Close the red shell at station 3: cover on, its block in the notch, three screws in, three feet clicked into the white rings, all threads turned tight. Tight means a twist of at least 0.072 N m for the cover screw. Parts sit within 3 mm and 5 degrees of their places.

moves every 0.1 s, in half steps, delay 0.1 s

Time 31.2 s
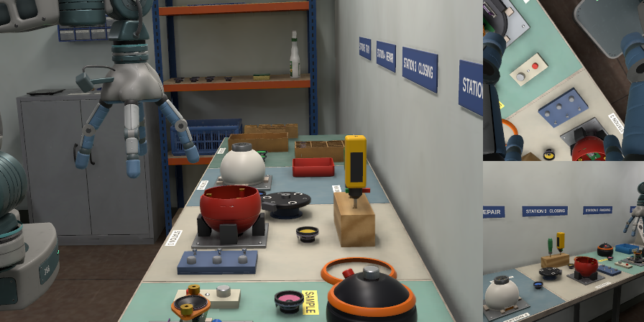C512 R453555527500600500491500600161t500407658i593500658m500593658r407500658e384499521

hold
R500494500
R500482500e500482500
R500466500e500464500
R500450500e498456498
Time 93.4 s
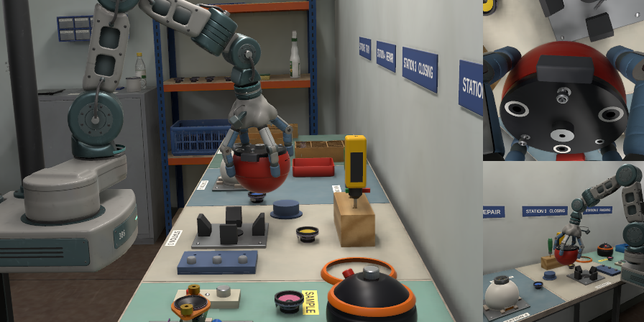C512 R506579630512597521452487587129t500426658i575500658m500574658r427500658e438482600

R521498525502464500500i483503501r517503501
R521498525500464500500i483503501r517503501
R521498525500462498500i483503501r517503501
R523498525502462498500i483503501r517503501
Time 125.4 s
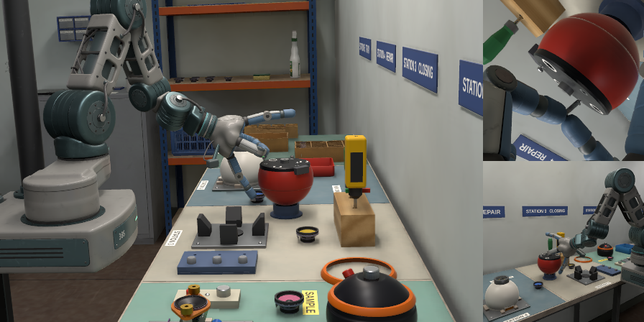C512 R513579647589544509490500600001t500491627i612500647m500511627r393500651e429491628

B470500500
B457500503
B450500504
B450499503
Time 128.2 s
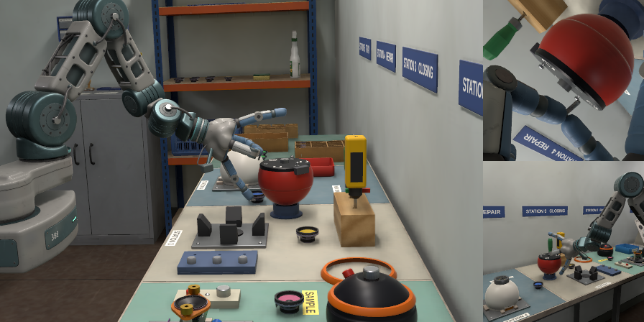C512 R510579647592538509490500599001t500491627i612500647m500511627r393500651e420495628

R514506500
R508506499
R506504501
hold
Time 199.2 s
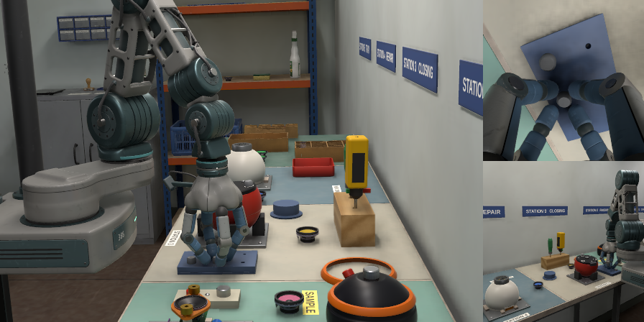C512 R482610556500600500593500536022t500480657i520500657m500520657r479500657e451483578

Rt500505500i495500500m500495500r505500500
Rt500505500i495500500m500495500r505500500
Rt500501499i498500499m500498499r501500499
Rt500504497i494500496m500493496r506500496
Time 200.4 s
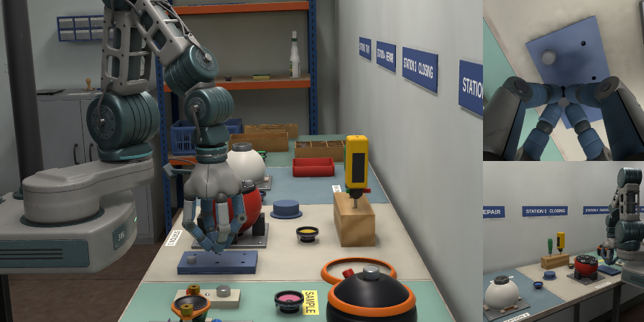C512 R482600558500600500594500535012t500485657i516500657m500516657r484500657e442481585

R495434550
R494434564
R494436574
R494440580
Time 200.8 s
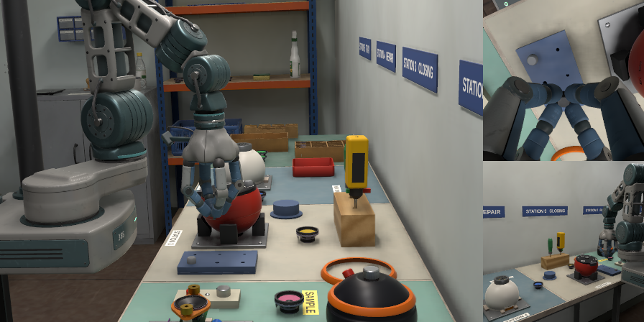C512 R481586571501600499594500535012t500485657i516500657m500516657r484500657e425481595

R493448584e445498519
R493456586e458496515
R493468584
R494486578
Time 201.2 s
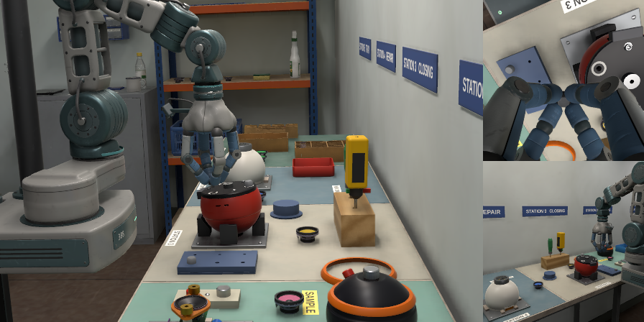C512 R479576589500600499594500535012t500485657i516500657m500516657r484500657e415480598

R498508560
R497528538
R497534520
R501530506
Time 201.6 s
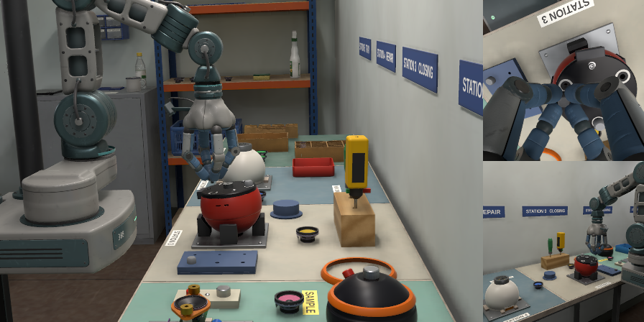C512 R479579598500600499594500535012t500485657i516500657m500516657r484500657e415480598

R500520502
hold
hold
hold
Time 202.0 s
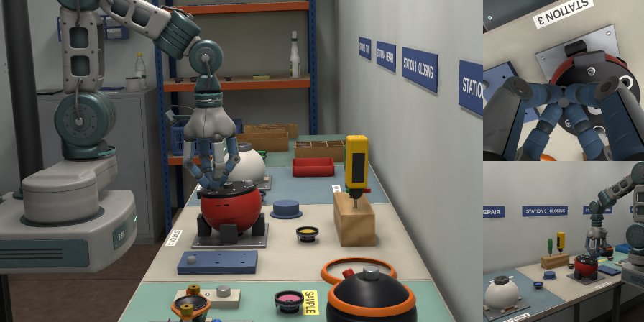C512 R479583599500600500594500535012t500485657i516500657m500516657r484500657e417480598

R500504498
R500510498
R500512498
R500510500
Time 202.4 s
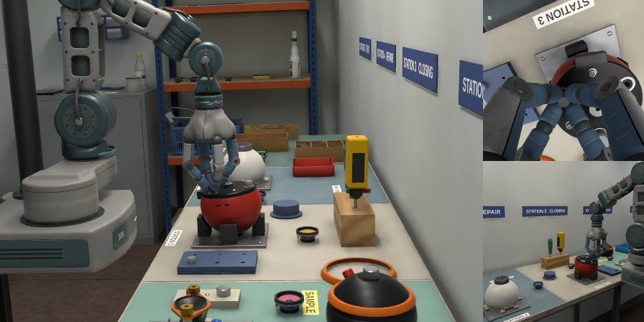C512 R479585599500600500594500535012t500485657i516500657m500516657r484500657e418481598

R500508500
R500506500
hold
hold
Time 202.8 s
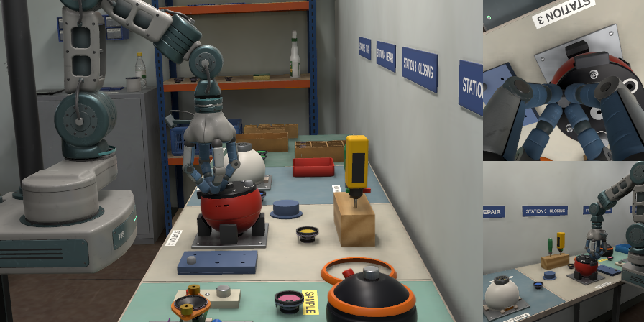C512 R479585598500600500594500535012t500485657i516500657m500516657r484500657e419481598

R504502503t500514492i478500487m500478486r521500488
R505502507t500524485i465500475m500465474r534500476
R507504509t500528481i460500468m500459467r540500469
R509508507r539500468
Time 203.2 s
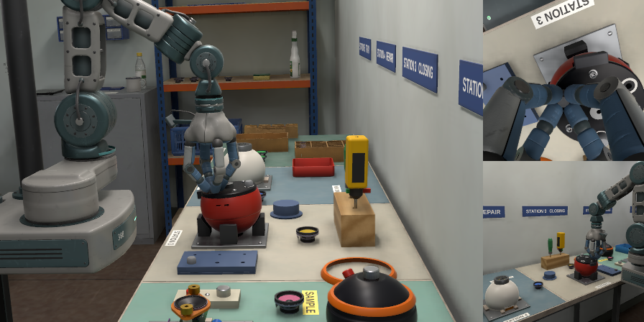C512 R479585599500600500594500535009t500486656i514500656m500514656r486500656e419481598

R511512508t500524484i465500473m500464473r535500473
R511516509t500521487i469500478m500469478r531500478
R513520512t500517490i473500482m500474483r526500483
R513522512t500514493i478500487m500479487r521500487
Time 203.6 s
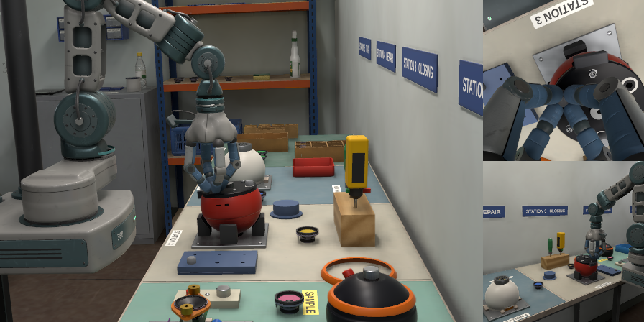C512 R479586599500600499594501535009t500485656i514500656m500514656r486500656e420481598

R513522512t500511495i484500491m500485491r516500491
Rt500507497i490500494m500490495r510500495
R509514509t500504498i494500497m500496498r506500498
R505508507
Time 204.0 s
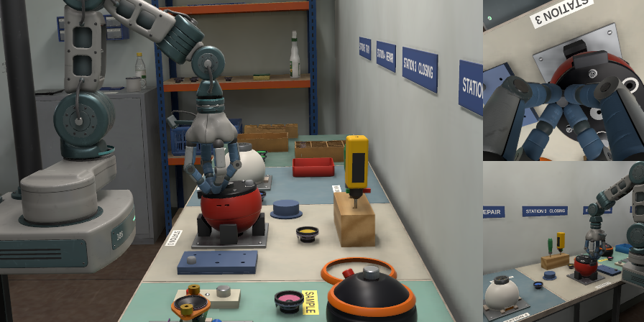C512 R479586599500600499594501535011t500484657i515500656m500514655r485500656e421481598

R502502502t500505498
R498496498
R499496496m500494497
R498498498m500493497
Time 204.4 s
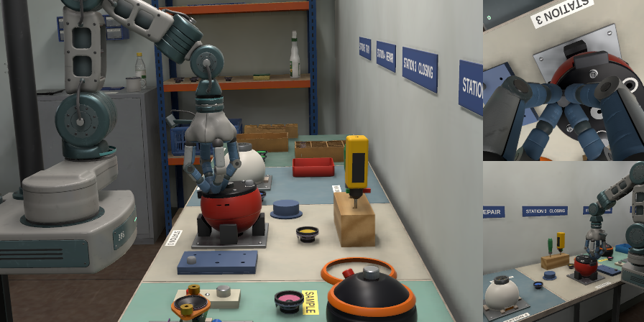C512 R479585599500600500594500535012t500484657i516500657m500516656r484500657e419481598

hold
hold
R500484500t500502499i496500498m500496498r504500498
R498468498t500499500i501500500m500500499r500500499
R498454488t500498500i502500500m500502500r498500500
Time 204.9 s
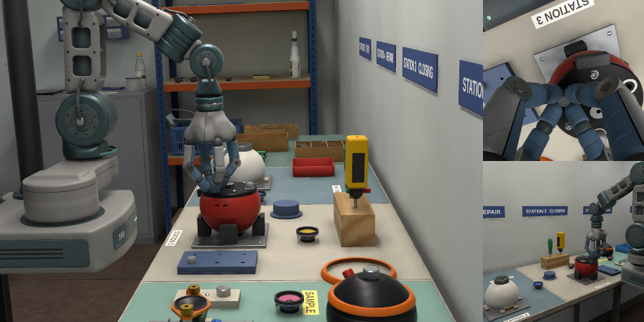C512 R479583599500600500593500535012t500484657i516500657m500516657r484500657e416480598

R494454471t500495500i505500500m500505500r494500500
R489476444t500493501i507500501m500507501r493500501
R484504419m500506501r494500501
R480526409i504500501
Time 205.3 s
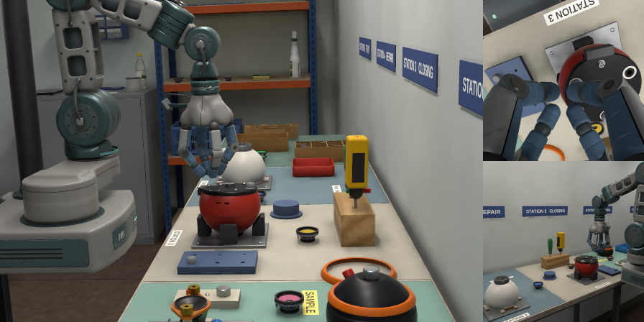C512 R477576592501600500594500535021t500480657i520500657m500519656r480500657e412481598

R480538409i502500500
R481546415t500499500e536498487
R482552419e542498473
R479556427m500501500r499500500
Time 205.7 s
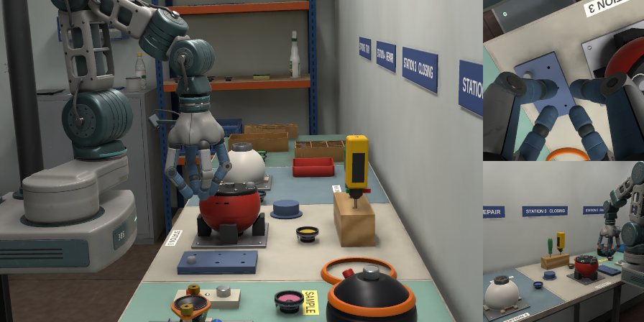C512 R473583573500600501594500535027t500477657i523500657m500523657r477500657e417480598

R488558438
R492560455
R492558469
R496554483
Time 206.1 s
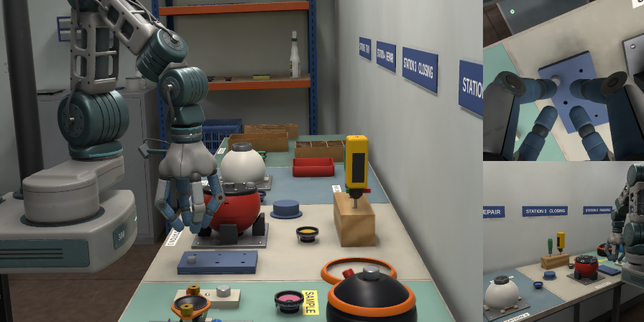C512 R470597559500600500593500536028t500476657i523500657m500524657r476500657e430482588

R499548494
R500540498
R500532500
R500522500
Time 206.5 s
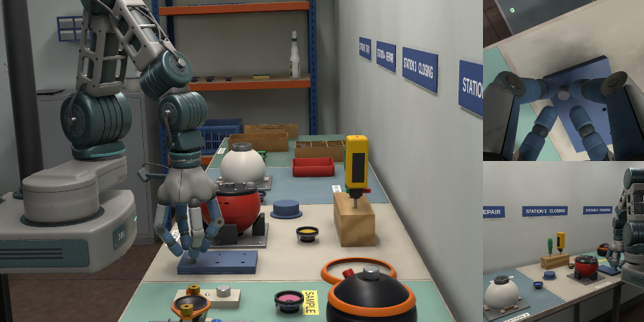C512 R469607557500600500593500536029t500476657i523500657m500524657r476500657e437484583

R500514500
hold
hold
hold
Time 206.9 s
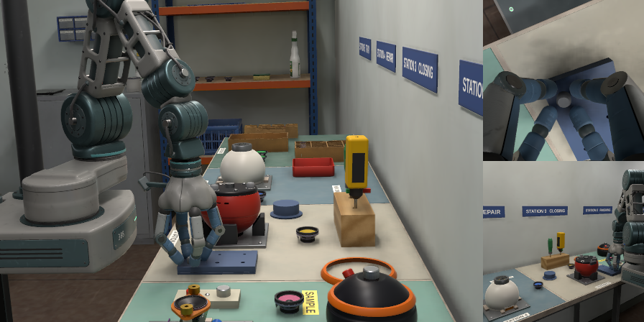C512 R469610557500600500593500536028t500477657i523500657m500524657r476500657e438485582

R500504500
R500508500
R500500500
Ri501500501
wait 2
Ri501500500
hold
Rt500504500i495500500m500496500r504500500
Ri496500500
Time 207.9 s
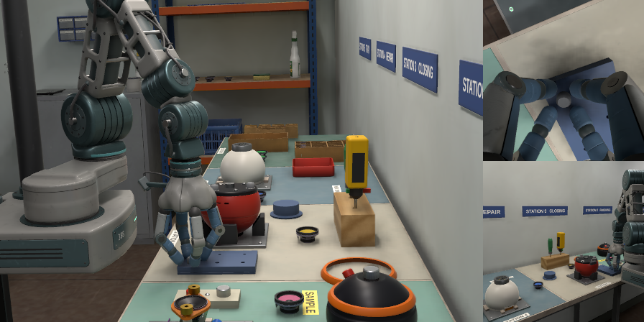C512 R469610557500600500593500536027t500477657i523500657m500523657r477500657e438485582

Rt500505500i495500500m500496500r504500500
Rt500505500i495500500m500496500r504500500
Rt500505500m500496500r504500500
Rt500505500i495500500m500496500r504500500
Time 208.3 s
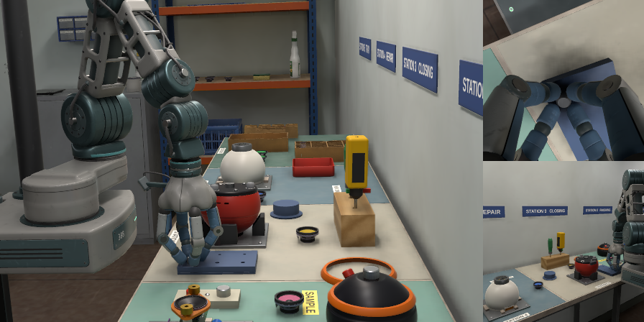C512 R469610557500600500593500536016t500483657i517500657m500518657r482500657e438485582

Rt500499500i495500500m500498500r505500500
Rt500502499i496500498m500496498r503500498
Rt500505497i492500496m500492496r508500496
Rt500508496i488500493m500488494r512500493
R500498500
R500486500
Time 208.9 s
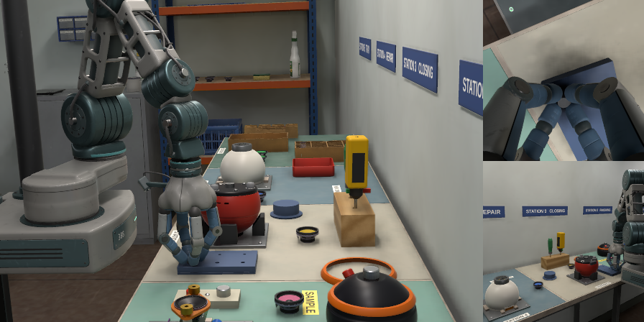C512 R469610557500600500593500536013t500485657i515500657m500516657r484500657e438484582

R500472500e470496514
R500454502
R499438506
R508424519
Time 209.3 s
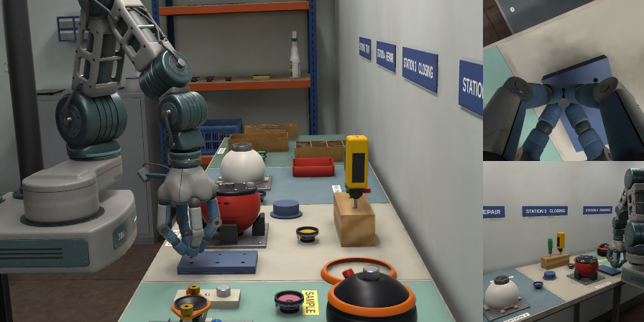C512 R469604557500600500593500536012t500485657i515500657m500516657r484500657e432483586

R511416538
R512420560
R516432577
R521446587
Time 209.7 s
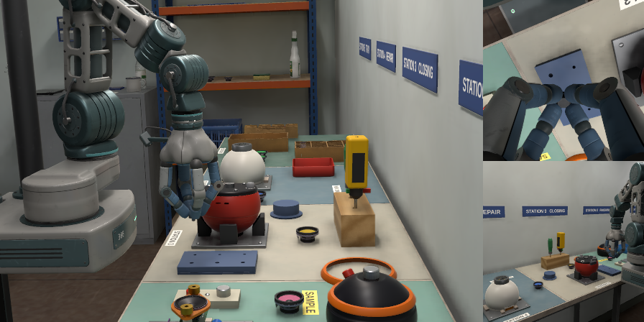C512 R472585567500600499594500535012t500485657i515500657m500516657r484500657e416480597

R524458596
R523472602
R525480604
R524490606
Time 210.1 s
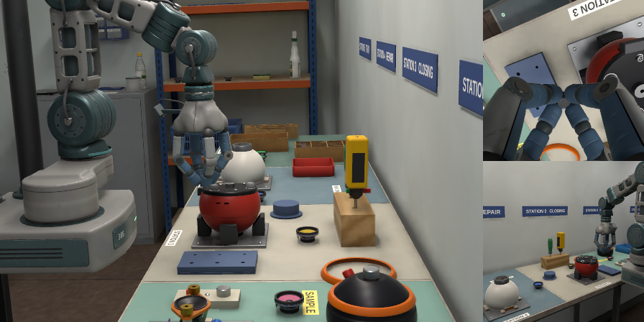C512 R477576588500600499594500535012t500485657i515500657m500516657r484500657e412480598

R525498604
R523506598
R519512587
R515520569
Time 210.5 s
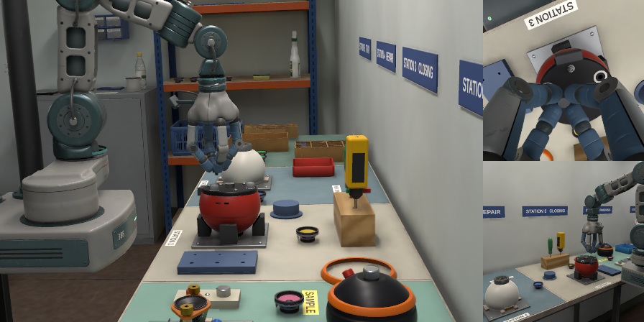C512 R481576608500600499594501535012t500485657i515500657m500516657r484500657e416481599

R512526550
R507528527
R503526508
hold
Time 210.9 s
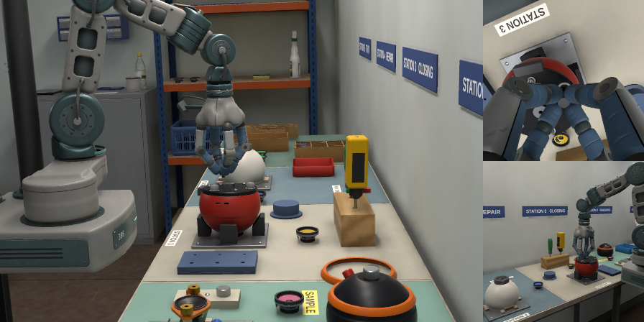C512 R484581619500600499594500535012t500485657i515500657m500516657r484500657e422482602

R500504498
hold
hold
R500506500
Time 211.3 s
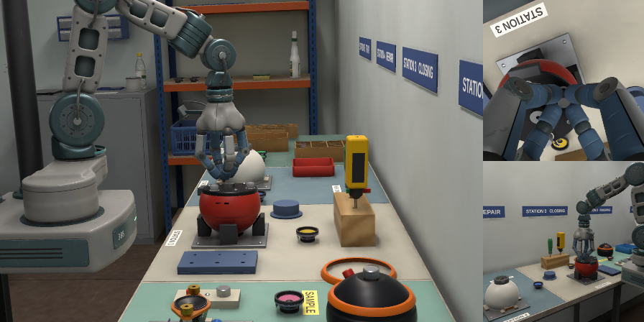C512 R484583619500600500594500535012t500485657i515500657m500516657r484500657e423482602

R500510500m500489494r510500495
R500512500
R500510500
R500508500
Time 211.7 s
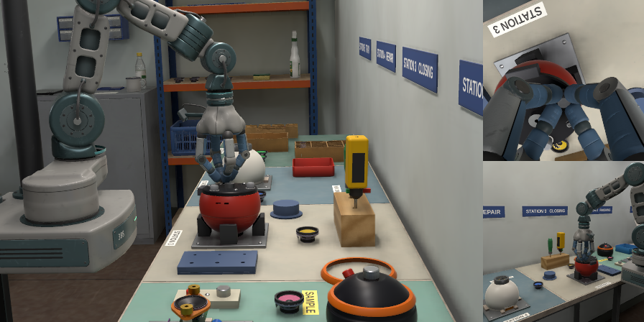C512 R484585619500600500594500535012t500485657i515500657m500516657r484500657e424482602

R500506500
R500504500
hold
hold
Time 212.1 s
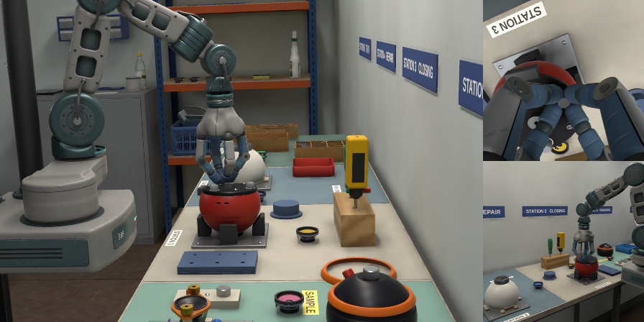C512 R484586619500600500593500535012t500485657i515500657m500516657r484500657e425482603

R501502494t500514492i479500487m500479487r521500488
R503502490t500523485i466500474m500466475r534500476
R503506490t500527481i460500467m500460468r540500469
R504510488t500526482i461500468m500461469r538500470
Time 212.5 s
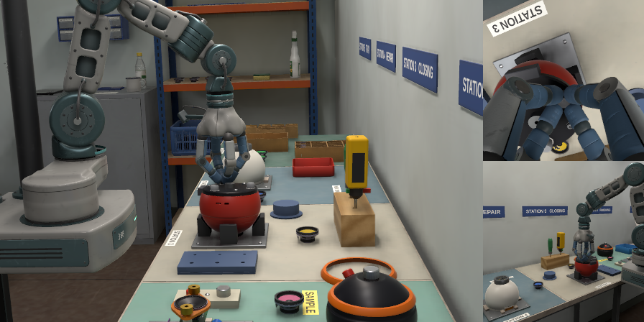C512 R484586619500600500593500536009t500487655i514500656m500515656r485500656e425482602

R502512486t500521487i465500474m500466475r533500476
R502516484t500518490i470500479m500471480r528500481
R504520482t500515492i475500484m500476485r524500485e508510503
R504522482t500512494i480500488m500481489r519500489
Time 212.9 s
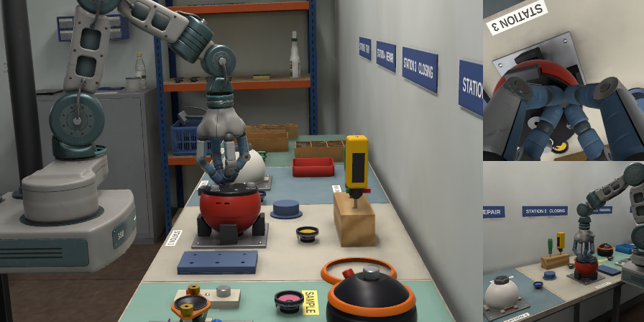C512 R484586618501600501593499537009t500487655i515500657m500515656r486500656e425483602

R502522482t500508496i485500492m500486493r513500493
Rt500504498i490500495m500492496r507500496
R502516486t500502500i493500497m500495498r504500499
R501510492
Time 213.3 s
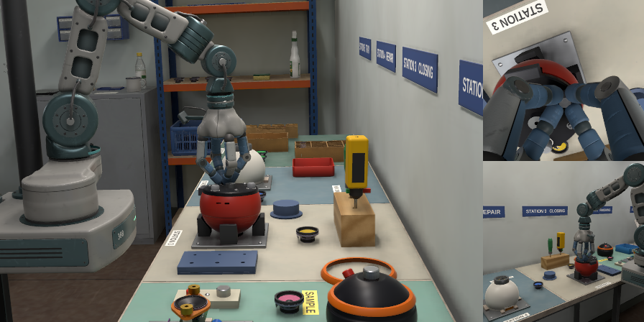C512 R484586618501600501593499537012t500486656i516500657m500517656r486500655e425483602

R498504498
R498498502t500503499
R497498504r505500497
Rr506500496
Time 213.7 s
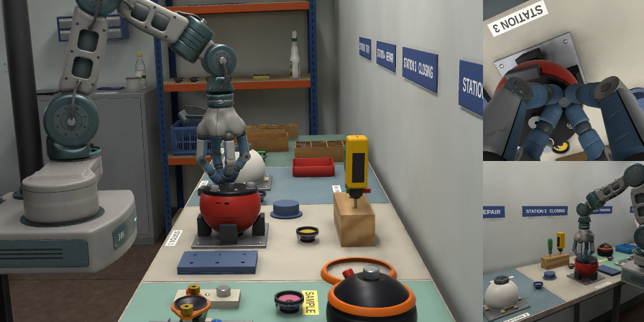C512 R484585618500600500594500535012t500485657i516500657m500517657r484500657e424483603

Ri494500497r507500496
hold
R498500502
R498496502t500503499i496500498m500495498r505500498
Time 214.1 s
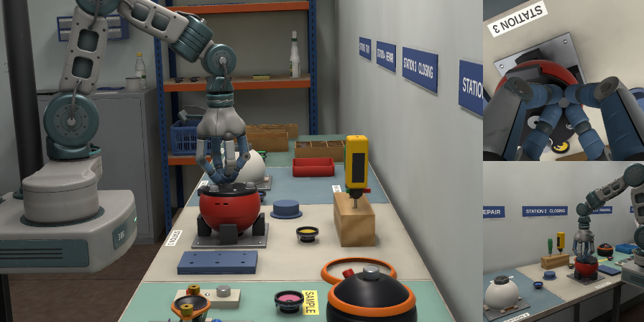C512 R484586619500600500594500535012t500485657i515500657m500517657r484500656e424483603

R500482500t500501499i499500499m500498499r502500499
R502466498t500499500i501500500m500501500r499500500
R502448498t500497500i504500500m500503500r497500500
R500436498t500491501i509500501m500509501r492500501
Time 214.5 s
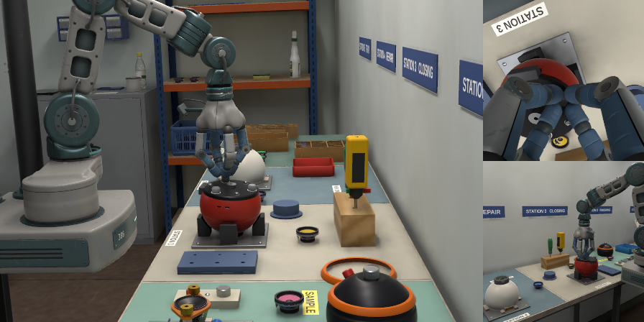C512 R484579619500600500594500535014t500484657i516500657m500517657r483500656e421482602

R500434498t500480501i520500501m500520501r480500501
R500440500t500480501i520500501m500519501r481500501
R500454500t500486500r486500500
R500468498
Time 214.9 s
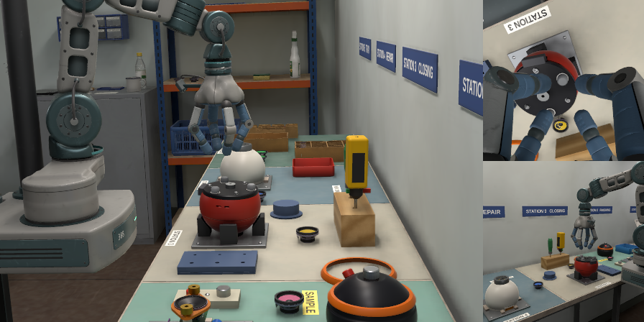C512 R484566619501600500594500535054t500463658i536500658m500536658r464500658e416481600

R500484498r497500500
Rt500499500
hold
hold
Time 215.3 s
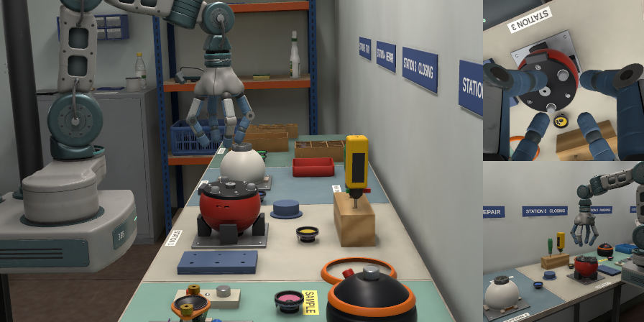C512 R484564618500600500594500535058t500461657i539500658m500538658r461500658e416481600

hold
hold
hold
hold
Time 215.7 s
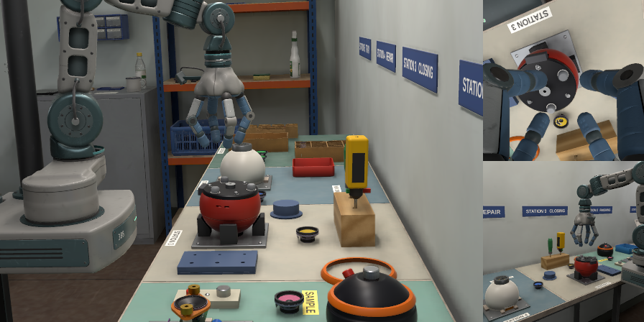C512 R484564618500600500594500535058t500461657i539500658m500539658r461500658e416481600

hold
hold
hold
hold
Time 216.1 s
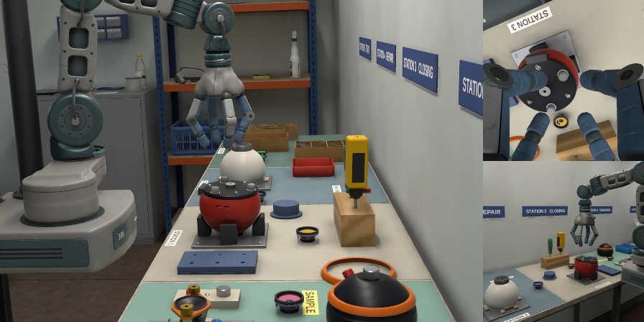C512 R484564618500600500594500535058t500461657i539500658m500539658r461500658e416481600

done
